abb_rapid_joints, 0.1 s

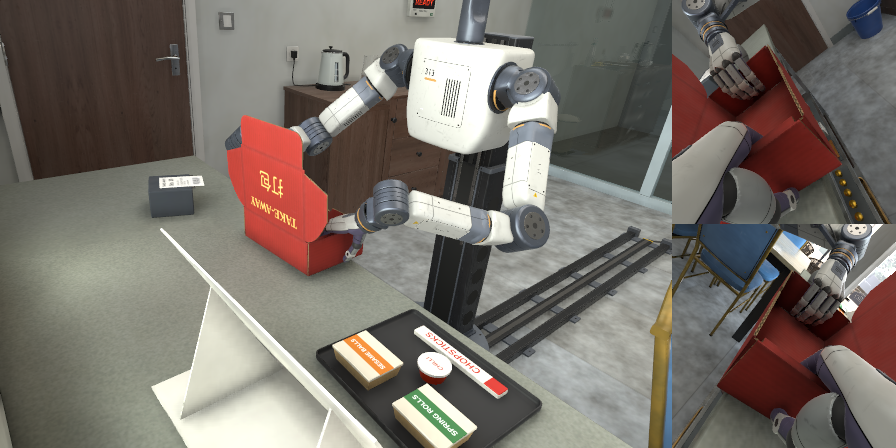R joints 37 27 -29 77 85 -84 -71, 555 -138 824, 1 22 -98, -3 98 22, 3, tips 16 43 120, 21 60 124, 5 62 123, -12 63 122, -27 66 109. L joints 33 26 -27 89 74 -83 -57, 531 116 825, 1 -12 -99, -8 99 -12, 7, tips 15 -40 124, 20 -61 125, 4 -63 125, -12 -62 122, -28 -73 109. Torso joints 676. Base. Camera 1162 823 1366, -58 -69 -44, -78 62 6
T_ROB_R: MoveAbsJ [37.4,27.4,-29.1,77.4,85.4,-83.7,-70.9], vmax, fine, tool0;
T_ROB_R: g_MoveTo 3.1;
T_ROB_R: Set_thumb [16.4,43.0,119.7];
T_ROB_R: Set_index [20.8,60.2,123.9];
T_ROB_R: Set_middle [4.6,61.8,123.4];
T_ROB_R: Set_ring [-12.2,62.6,121.6];
T_ROB_R: Set_little [-26.9,66.2,109.0];
T_ROB_L: MoveAbsJ [32.6,25.8,-27.2,88.8,74.3,-83.5,-56.9], vmax, fine, tool0;
T_ROB_L: g_MoveTo 7.1;
T_ROB_L: Set_thumb [15.4,-40.1,123.7];
T_ROB_L: Set_index [20.4,-61.3,124.6];
T_ROB_L: Set_middle [4.2,-63.1,124.7];
T_ROB_L: Set_ring [-12.1,-62.2,121.7];
T_ROB_L: Set_little [-27.8,-72.8,108.9];
Set_torso [675.9];
Set_base [0.0,0.0,0.0];

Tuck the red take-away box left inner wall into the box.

T_ROB_R: MoveAbsJ [37.2,26.7,-29.6,75.0,84.8,-83.1,-71.7], vmax, fine, tool0;
T_ROB_R: g_MoveTo 0.0;
T_ROB_R: Set_thumb [19.9,68.7,105.9];
T_ROB_R: Set_index [19.7,42.4,117.4];
T_ROB_R: Set_middle [4.7,56.0,121.3];
T_ROB_R: Set_ring [-11.9,58.4,120.4];
T_ROB_R: Set_little [-27.1,64.7,109.0];
T_ROB_L: MoveAbsJ [33.1,25.5,-27.6,87.7,74.2,-83.6,-57.2], vmax, fine, tool0;
T_ROB_L: g_MoveTo 0.4;
T_ROB_L: Set_thumb [19.4,-69.6,107.6];
T_ROB_L: Set_index [20.5,-47.2,119.1];
T_ROB_L: Set_middle [4.2,-56.5,121.7];
T_ROB_L: Set_ring [-12.1,-58.2,120.2];
T_ROB_L: Set_little [-26.7,-71.9,108.9];
Set_torso [675.1];
